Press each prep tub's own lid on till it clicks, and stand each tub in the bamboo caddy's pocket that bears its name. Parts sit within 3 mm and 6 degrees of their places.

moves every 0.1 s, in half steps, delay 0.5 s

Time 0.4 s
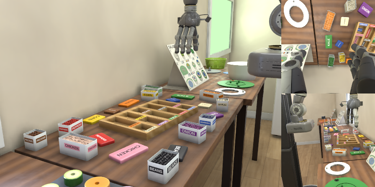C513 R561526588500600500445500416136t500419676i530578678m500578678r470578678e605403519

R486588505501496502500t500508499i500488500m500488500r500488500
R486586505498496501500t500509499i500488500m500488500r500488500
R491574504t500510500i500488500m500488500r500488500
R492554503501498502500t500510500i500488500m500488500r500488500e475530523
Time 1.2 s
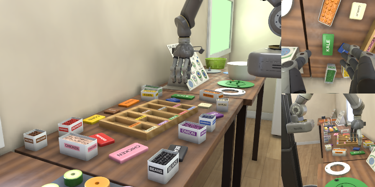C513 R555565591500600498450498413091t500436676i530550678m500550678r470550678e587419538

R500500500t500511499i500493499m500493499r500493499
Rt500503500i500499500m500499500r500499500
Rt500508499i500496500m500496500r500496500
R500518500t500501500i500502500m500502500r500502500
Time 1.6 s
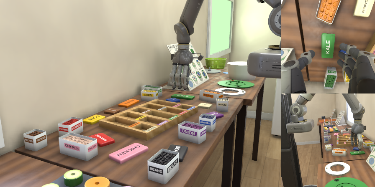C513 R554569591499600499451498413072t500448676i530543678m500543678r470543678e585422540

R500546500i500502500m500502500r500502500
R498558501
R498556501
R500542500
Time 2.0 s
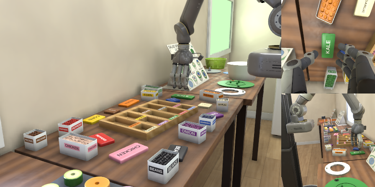C513 R554569591499600499451498413060t500456675i530539678m500539678r470539678e585422540

R502530499
R500518500
R500514497t500498501
hold
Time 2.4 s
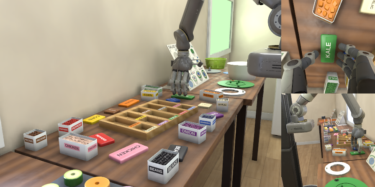C513 R554579591500600498451498413060t500458675i530541678m500541678r470541678e582426544

Ri500501501
Rt500499502i500500501m500500501r500500501
Rt500508501i500492501m500491501r500491501
R500512497t500511500i500488500m500488500r500488500
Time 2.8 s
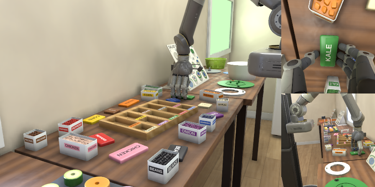C513 R554583591499600499451499413059t500458675i530541678m500541678r470541678e581430547

R502512499t500512500i500488500m500488500r500488500
Rt500501500i500499500m500499500r500499500
R500512497t500504499i500499499m500499499r500499499
Rt500505499
Rm500498499r500498499
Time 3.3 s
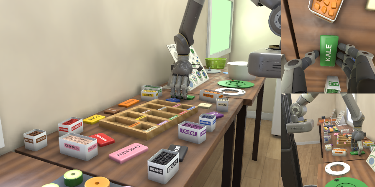C513 R554583591499600499451499413053t500459676i530536678m500536678r470535678e580430546

R500502497i500498500
R499490498
R496464501
R489438505e513466471
R473428510500502500500e505470466
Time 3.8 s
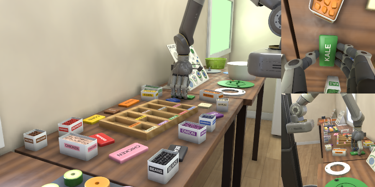C513 R554583591500600500451500413052t500460676i530535678m500535678r470535678e580430546

R451432518500504500500e497482472
R435446526500506500500e483502483
R424464531499506498500
R416482534500506497500
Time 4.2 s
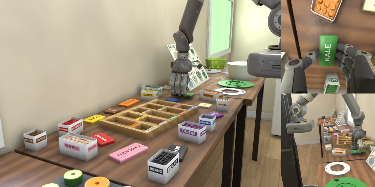C513 R553577592499600499451499413052t500460676i530535678m500535678r470535678e582428545

R413494537502508499500
R413502534501508502500
R418508533501506502500
R431514528503504500500
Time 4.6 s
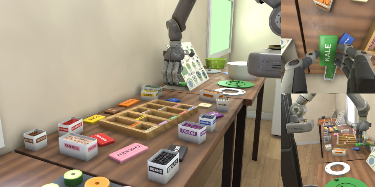C513 R540563597499600499447499415052t500460676i530535678m500535678r470535678e579425539

R450520519501504502500
R473516510501502502500
hold
hold
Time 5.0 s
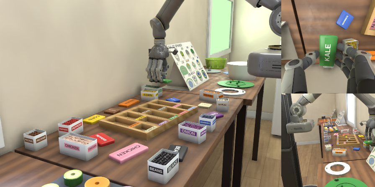C513 R520563605500600499443500418052t500460676i530535678m500535678r470535678e570436542

R500498500
hold
R500508503
R500522503
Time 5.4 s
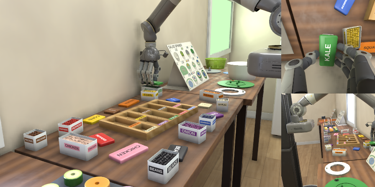C513 R513566608500600500441500419052t500460676i530535678m500535678r470535678e566443544

R500530503e490518503
R500528500
R502522499498500501500
R501516502495500504500
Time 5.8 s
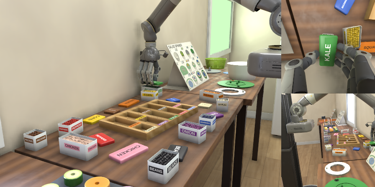C513 R513567608500600500441500419052t500460676i530535678m500535678r470535678e566443544

R501512502495500504500
R501510502497500502500
hold
hold
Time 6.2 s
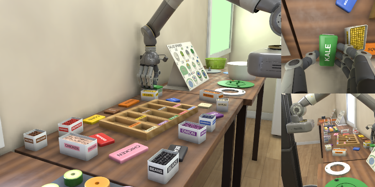C513 R513572608500600500441500419052t500460676i530535678m500535678r470535678e564447545

Rt500510498i500495499m500495500r500495500
Rt500523494i500488497m500488498r500488498
Rt500537486i500480494m500480495r500480495
Rt500542482i500477493m500477493r500477493
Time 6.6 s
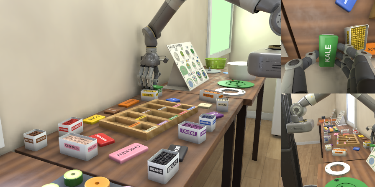C513 R513573608498600497441496419052t500460676i530535678m500535678r470535678e565447547

R502508499t500542482i500476493m500476493r500476493
R502522499
R502534499t500541483
R500534497i500477494
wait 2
R500518497
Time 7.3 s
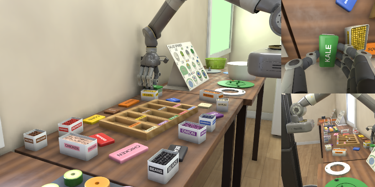C513 R513573608497600497441496419049t500462675i530535678m500534678r470534678e565448548

R500504497
R501482494
R501456487
R502426469
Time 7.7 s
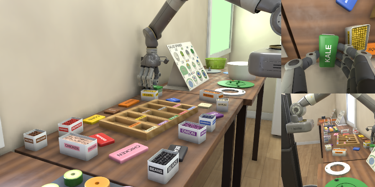C513 R513574608497600498441496419049t500462675i530535677m500534677r470534678e566448548

R503418446
R503430426e512434439
R503450409
R503470399
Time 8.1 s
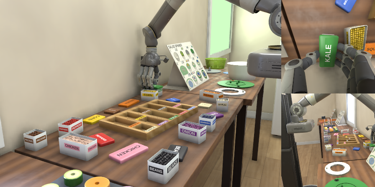C513 R513570607498600497442496419049t500462675i530535678m500534678r470534678e567444546

R503484396499502498500
R505494395
R503498393
R503498393
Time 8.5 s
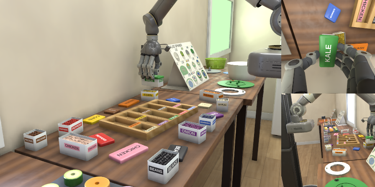C513 R514555592497600498442496419049t500462675i530535678m500534678r470534678e571429533

R502498394
R503500396500502500500
R503500396e510480446
R505498395499500498500
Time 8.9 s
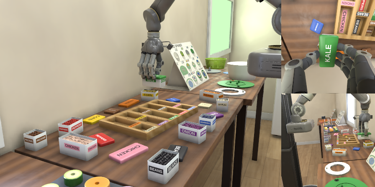C513 R515553568497600498441497420049t500462675i530535678m500534678r470534678e574420521

R503498393
R505498395
R503500396497502500500
R503504396
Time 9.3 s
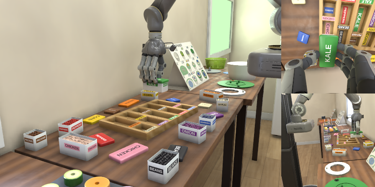C513 R515553545497600498440497420049t500462675i530535678m500534678r470534678e577415509

R502510402
R503518423500500500500
R502522449
R502514476
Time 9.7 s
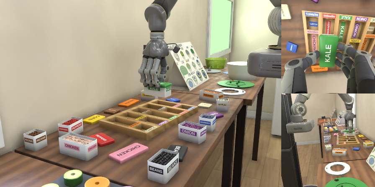C513 R516553524498600498440497420049t500462675i530535678m500534678r470534678e579412501

R500504493
hold
hold
R500524503e482514496
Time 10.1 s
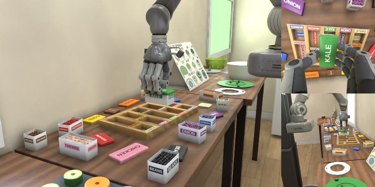C513 R517556505498600498439497421049t500462675i530535678m500534678r470534678e580411493

R499550506
R500552503
R500542503
R503536500
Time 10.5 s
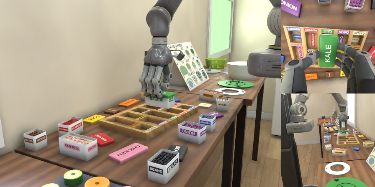C513 R517557503498600497439496421049t500462675i530535678m500534678r470534678e579412491

R502534499t500532489i500482495m500482495r500482495
R500520500t500511498i500494499m500494499r500494499
Rt500499500i500501500m500501500r500501500
Rt500498500i500502500m500502500r500502500
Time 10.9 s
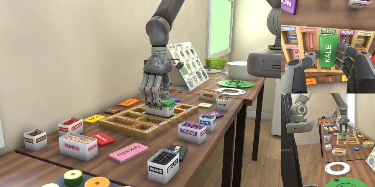C513 R516568503498600497439497421049t500462675i530535678m500534678r470534678e572417492

Rt500497500i500503500m500503500r500503500
Ri500503500m500503500r500503500
Rt500498500
Ri500502500m500502500r500502500
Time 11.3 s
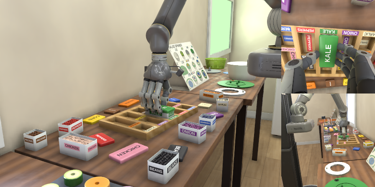C513 R516572503498600497439496421051t500461675i530536678m500535678r470535678e569420493

Ri500502500m500502500r500503500
Rt500499501m500502500
hold
hold
R500484500
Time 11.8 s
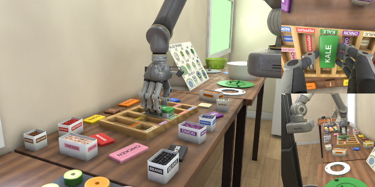C513 R516573503498600497439496421059t500458675i530540678m500540678r470540678e569420493

R502464499
R507440492
R511424485
R519422469
R527428453502502499500
R538442437502504499500
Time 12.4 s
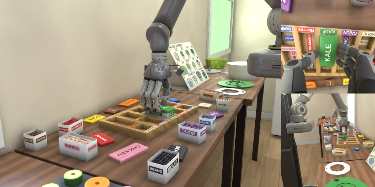C513 R516569503498600497439496421060t500457676i530540678m500540678r470541678e571417492

R546458427499506498500
R548474420499506498500
R550486416500504500500
R552494415500504500500
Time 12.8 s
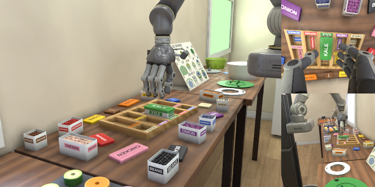C513 R521552496497600497439496421060t500457676i530540678m500540678r470541678e586408489

R550500416499506498500e531492475
R550508419499506498500
R548512423
R538518440499502498500
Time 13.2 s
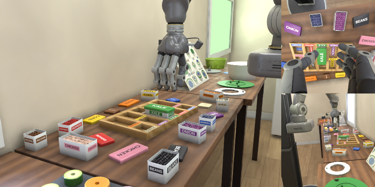C513 R531546479497600498436496423060t500457676i530540678m500541678r470541678e599402484

R524522462499502498500
R511516482
hold
hold
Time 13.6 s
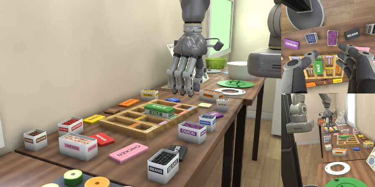C513 R541547463497600498433496426060t500457676i530540678m500541678r470541678e604401480

hold
hold
B500500496
B500500489
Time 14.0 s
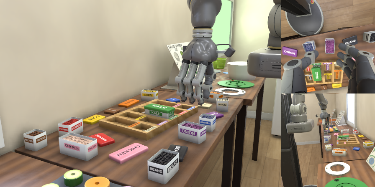C513 R546550455498600498432497427060t500457676i530540678m500541678r470541678e603402476

B500500481
B500500474
B500500467
B500500460
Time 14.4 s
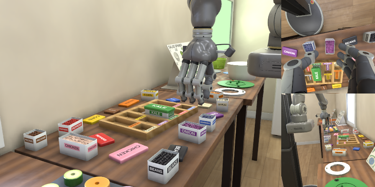C513 R546550456498600497432496427060t500457676i530540678m500541678r470541678e603402477

R500500503 B500500453
B500500447
R501500502500502500500 B500500442
B500500437
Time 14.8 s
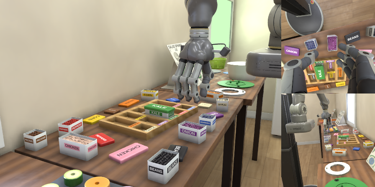C513 R544550464498600497426496432060t500457676i530540678m500541678r470541678e603402480

R500498500 B500500432
B500500428
B500500424
R501500502 B500500422
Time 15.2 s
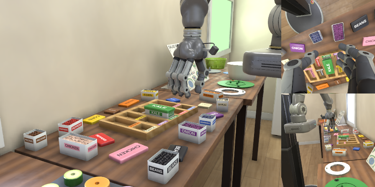C513 R542550478497600498418496443060t500457676i530540678m500541678r470541678e602402485

B500500421
B500500419
R500500500 B500500419
B500500419
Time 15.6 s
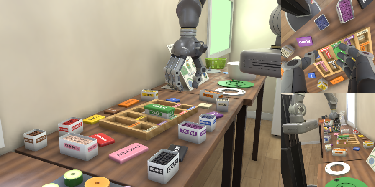C513 R543550504497600499406497466060t500457676i530540678m500541678r470541678e604402496

B500500420
B500500421
B500500424
B500500427
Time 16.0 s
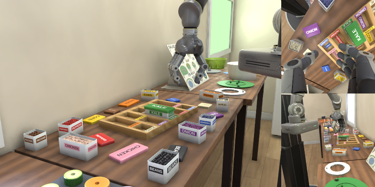C513 R551550529497600499401497490060t500457676i530540678m500541678r470541678e608402506

B500500430
B500500435
B500500440
B500500446
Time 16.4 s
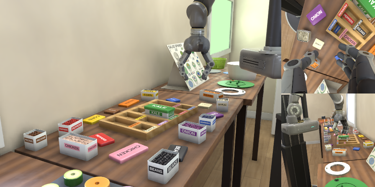C513 R564550550496600500401497514060t500457676i530540678m500541678r470541678e614402515

B500500452
R499500498 B500500458
B500500464
B500500471
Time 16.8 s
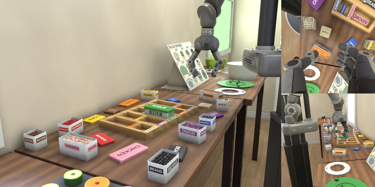C513 R577550564497600501405496532060t500457676i530540678m500541678r470541678e619402519

B500500479
B500500487
R499500498 B500500494
B496500499
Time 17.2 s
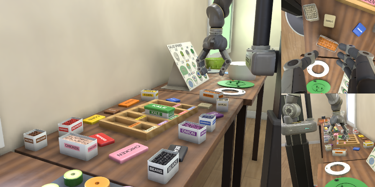C513 R590550574497600501412496547060t500457676i530540678m500541678r470541678e626402523

B487500500
B476500501
R499498496502498499500 B466500501
B456500501
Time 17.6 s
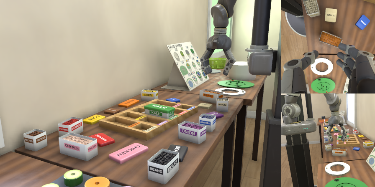C513 R594550576497600501414496551060t500457676i530540678m500541678r470541678e627402524

B449500500
B443500500
B439500500
B436500500
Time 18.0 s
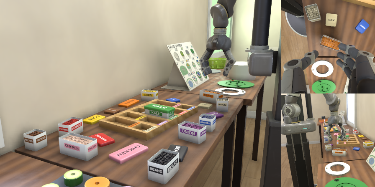C513 R591550569497600501414497550060t500457676i530540678m500541678r470541678e625402519

B435500501
B436500501
B439500500
B443500500
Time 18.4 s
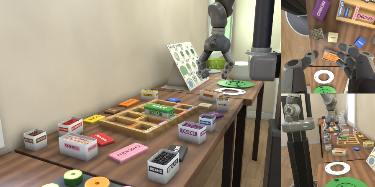C513 R582550544497600502413497550060t500457676i530540678m500541678r470541678e615402492

B449500500
B457500500
B467500500
B477500501
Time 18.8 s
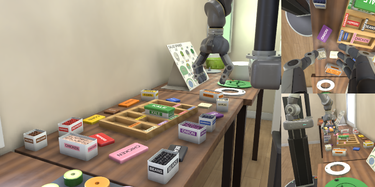C513 R572550517497600502413497550060t500457676i530540678m500541678r470541678e605402465

B487500501
B496500502
B501500507
B501500515
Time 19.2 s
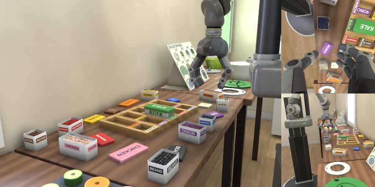C513 R565550499497600502413497550060t500457676i530540678m500541678r470541678e599402450

B500500524
R498498497 B500500533
B500500541
R498500501 B500500547
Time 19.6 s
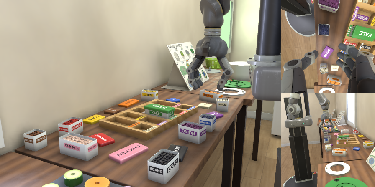C513 R563550495497600502413497549060t500457676i530540678m500541678r470541678e597402444

B500500554
B500500560
B500500566
B500500570
